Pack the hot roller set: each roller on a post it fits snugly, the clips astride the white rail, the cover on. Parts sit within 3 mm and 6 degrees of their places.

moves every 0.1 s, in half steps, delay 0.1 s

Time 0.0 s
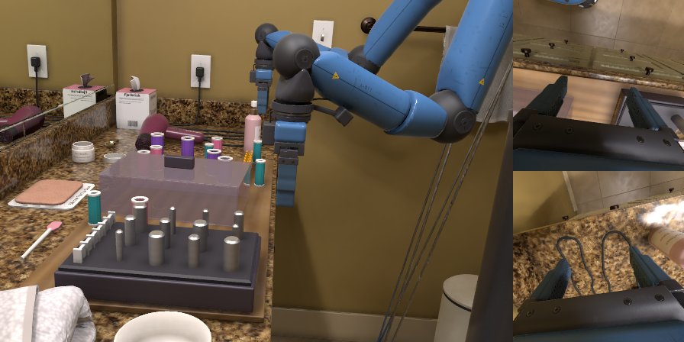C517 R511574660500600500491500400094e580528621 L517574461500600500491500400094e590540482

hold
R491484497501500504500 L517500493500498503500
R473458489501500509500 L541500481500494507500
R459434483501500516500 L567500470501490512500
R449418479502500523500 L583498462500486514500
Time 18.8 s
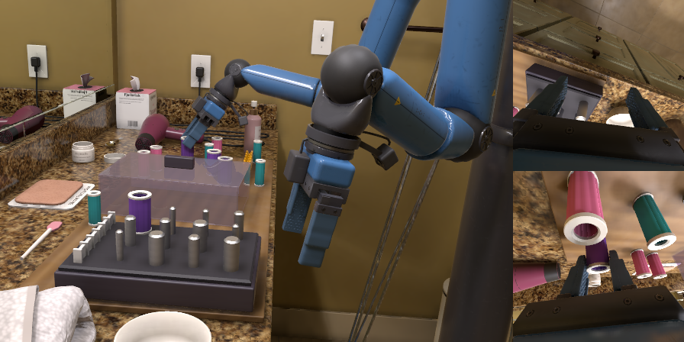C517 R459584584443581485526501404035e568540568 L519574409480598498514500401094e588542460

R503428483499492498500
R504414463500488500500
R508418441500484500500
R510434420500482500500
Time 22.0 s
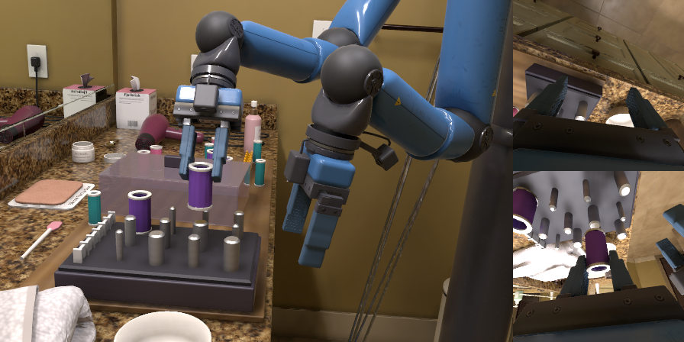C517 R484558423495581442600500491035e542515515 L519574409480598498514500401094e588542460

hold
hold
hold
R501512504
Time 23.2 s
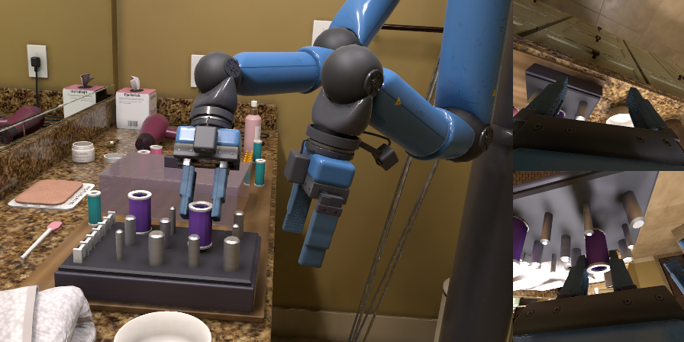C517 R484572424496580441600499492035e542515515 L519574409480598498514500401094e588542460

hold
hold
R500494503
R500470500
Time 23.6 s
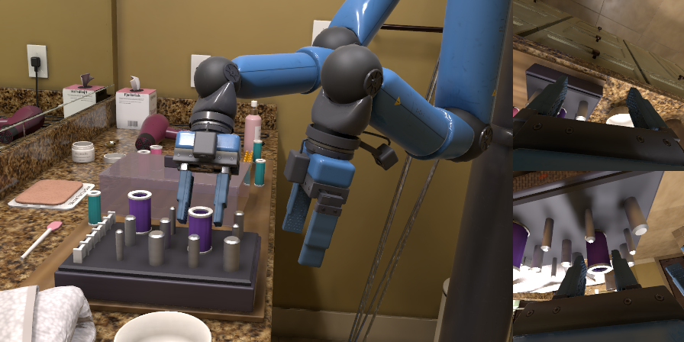C517 R484573424495581441600500492042e542515515 L519574409480598498514500401094e588542460

R502450506500502500500
R507452534500508500500
R512466567502512499540
R517478591502516499540
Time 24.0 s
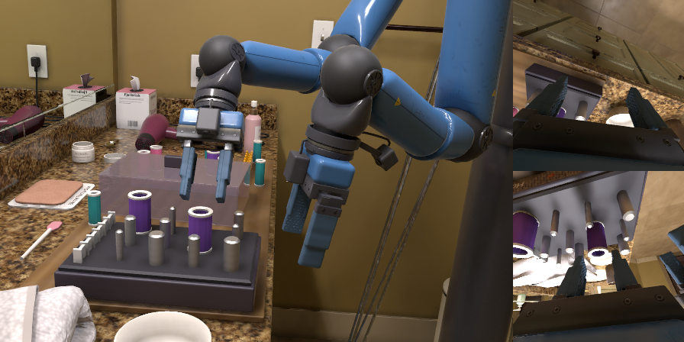C517 R485563431493581442599499486042e546522521 L519574409480598498514500401094e588542460

R519486604503518500540 L500496507500500500460
R519494608504522499540 L499480523500506500460
R519496608503524498536 L496464547498512501460
R519496608503524498500 L494466575500518503500
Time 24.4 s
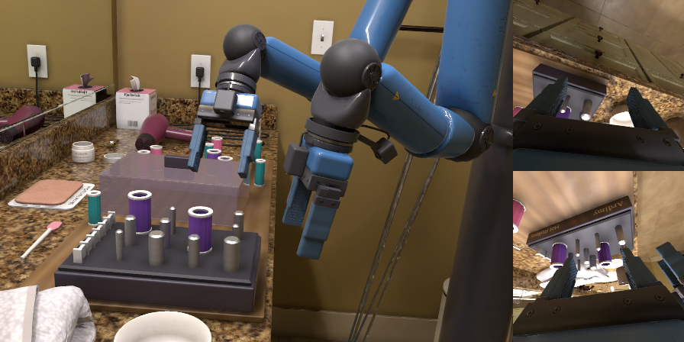C517 R489561454484582446596500470082e558534536 L518570414480598498509500400094e589542460

R519494611504524499500 L491478599501524502500
R519496611504526499500 L491488609501526502460
R519496611503528498500 L490494612502528503472
R519496611503530498500 L489498610502532503500
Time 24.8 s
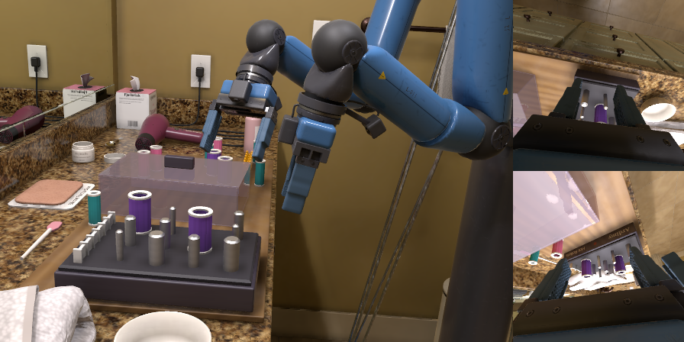C517 R493560479474584452588500452094e569540549 L517566437479598502491500400038e598541460

R519496611503530498500 L489500610502534503500
R519496611505530497500 L490500612502534503500
R519496611505530497500 L488500613502534503500
R519498611505530497500 L488500613502536503500
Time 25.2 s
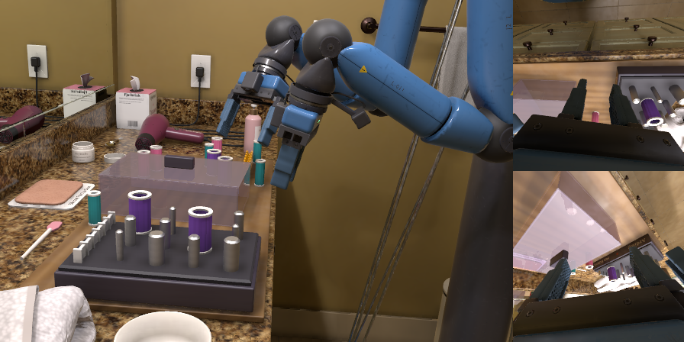C517 R498559503466586461575499434094e582542559 L514566461478597507466499406038e601540453

R517496612505532497500 L488500613504536502500
R520496613503532498500 L488500613504536502500
R520496613503532498500 L488500613505536504500
R520496613504532495500 L490500612505536504500
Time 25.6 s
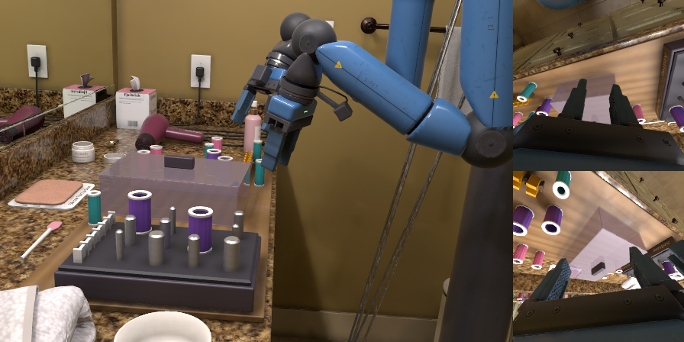C517 R502558527460587471557500418094e594542564 L512566486479597515442500419038e592542449

R520496613504532495500 L490500612504534502500
R520496613504532495500 L490500612503534500500
R520496613502530496500 L490502612504534502500
R521498614502530496500 L488504613504532502500
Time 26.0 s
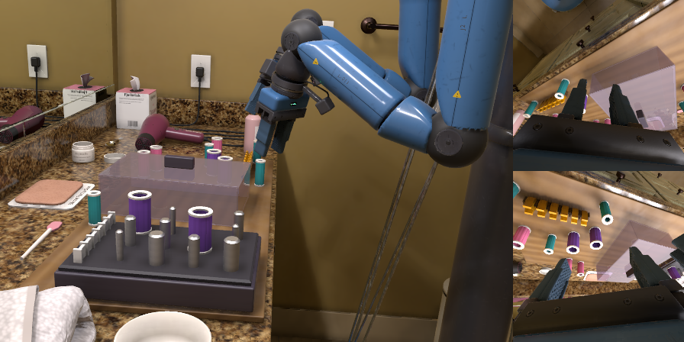C517 R507556552458589482537499407094e602542562 L510567510482596521423500436038e580543454

R523498613504530495500 L488506613504528502500
R522496612502530496500 L489512610503526500500
R520496613502528496500 L492520603503524500500
R521496614502528496500 L493532578503518500500
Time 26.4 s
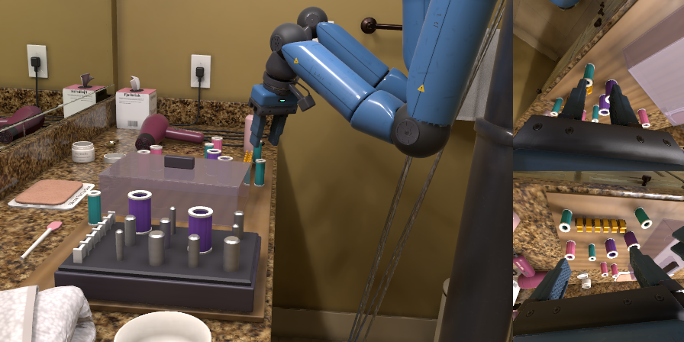C517 R512555576457590492516499401094e602541556 L508569533486595526412500452038e570541465

R523496613502526496500 L494540548503512500500
R522494612502524496500 L498526521
R522494612502524496500 L499508506
R523494610502522496500
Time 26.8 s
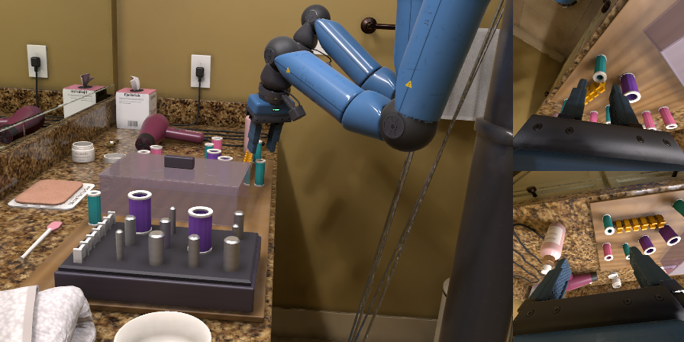C517 R517554600459591500497499400094e593542557 L508575540487595528410500457038e568541468

R522496609502520496500 L499500498500502500500
R519496597500516497500 L500500500
R514498576500512497500 L500500500500500500500
R508498543502508499500
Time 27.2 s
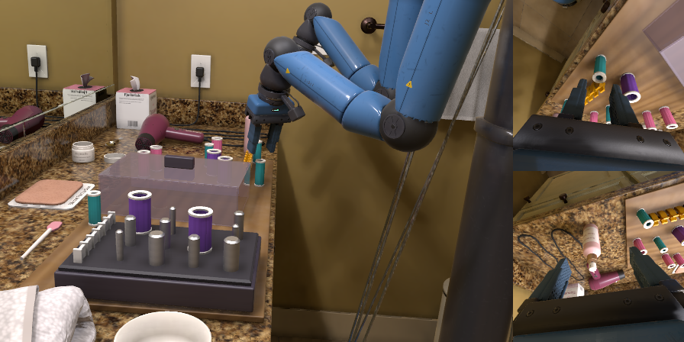C517 R521553620461592505485499401094e585543565 L508575540487595528409500458038e568541467

hold
hold
hold
hold
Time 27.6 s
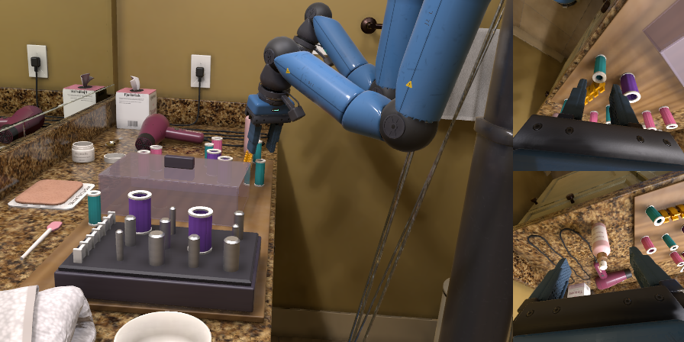C517 R521553622461592506484500401094e585543565 L508575539487595528409500458038e568541467

hold
L500516503
L501532502
L503536500
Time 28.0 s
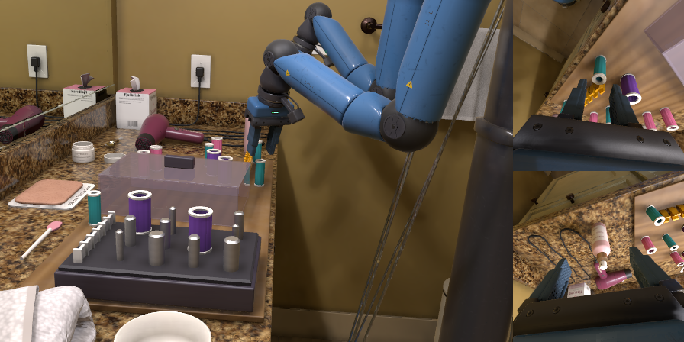C517 R521553622461592506484500401094e585543565 L508579540487595528409500458038e569541467

L500532500
L500526500
L500522500
L500512500
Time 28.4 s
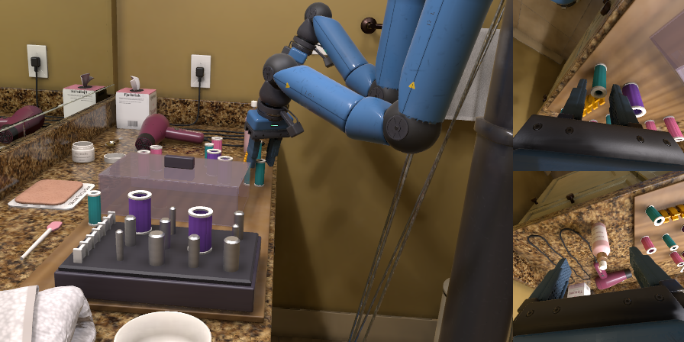C517 R521553622461592506484500401094e585543565 L508585540487595528409500458038e570541466

hold
hold
L500500500500500500478
hold
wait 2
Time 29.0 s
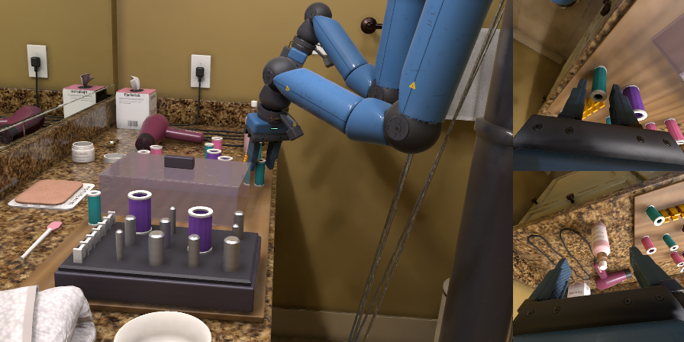C517 R521553622461592506484500401094e585543565 L508585540487595528409500458034e570541466

hold
hold
hold
L502498499501500502492
L500482497500498500500
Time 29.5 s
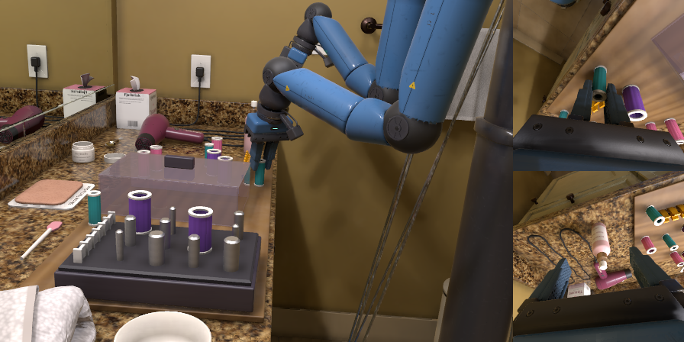C517 R521553622461592506484500401094e585543565 L508585540487595528409500458023e570541466

L499454496500494500500
L494428485500488500500
L490416465500482500500
L487420443500478500500
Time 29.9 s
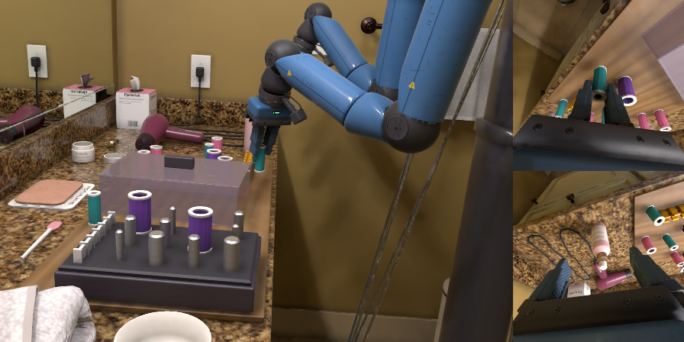C517 R521553622461592506484500401094e585543565 L507571536484595527413500450023e569541466

L482434422499474498500
L479452407499472498500
L478468398500470500500
L476482395498470501500
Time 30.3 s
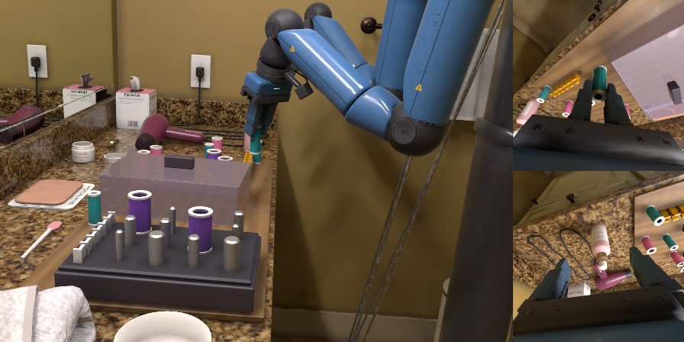C517 R521553622461592506484500401094e585543565 L502560517479595524425501433023e571542461

L476490395497468500500
L476492395499468498500
L476494392500466500500
L476494392498466501500
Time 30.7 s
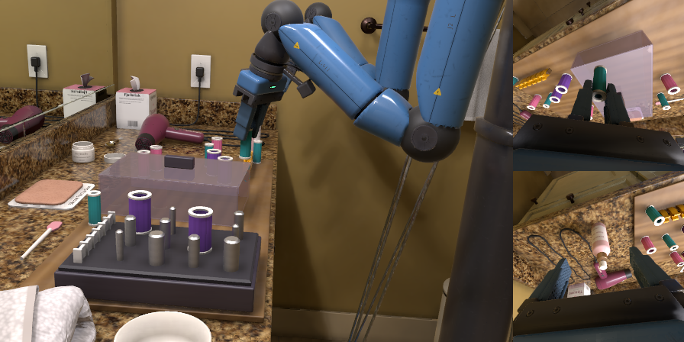C517 R521553622461592506484500401094e585543565 L497558494475595518443501418023e575542457

L476494392497468500500
L475494393497468500500
L475494393498468501500
L476494392498470501500
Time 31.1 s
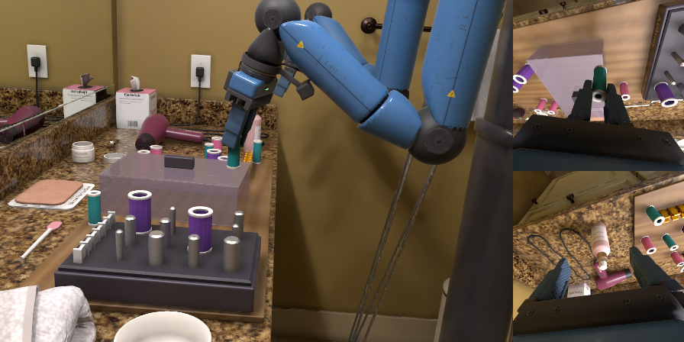C517 R521553622461592506484500401094e585543565 L492556471471595511465500406023e576543455

L476494392500472500500
L476496392499472498500
L476500392497474500500
L478508406498480501500
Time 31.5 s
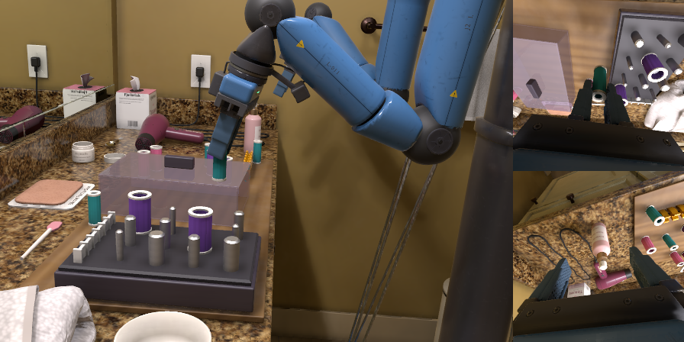C517 R521553622461592506484500401094e585543565 L486555448470595505484500401023e571542453

L485522430500486500500
L492522457498492501500
hold
hold
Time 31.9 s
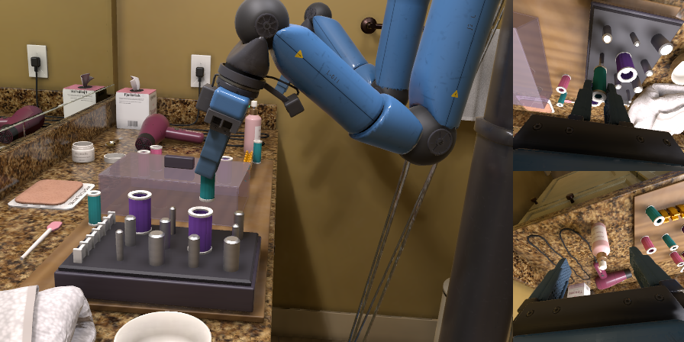C517 R521553622461592506484500401094e585543565 L484558437469595503491500400023e570542452

hold
hold
L497514500500500497500
L497528500
